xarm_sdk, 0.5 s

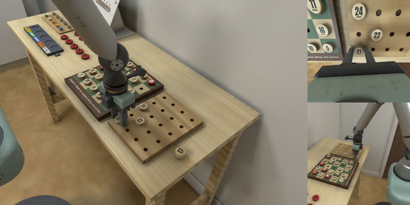R 418 -114 35, 0 0 -100, 9 -100 0, 35. Camera 159 -577 588, 48 56 -68, 78 -63 4
arm.set_servo_cartesian([417.7, -114.3, 34.8, 180.0, 0.0, 5.1])
arm.set_gripper_position(274)

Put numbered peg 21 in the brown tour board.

arm.set_servo_cartesian([417.7, -114.1, 54.7, 180.0, 0.0, 5.1])
arm.set_gripper_position(1)
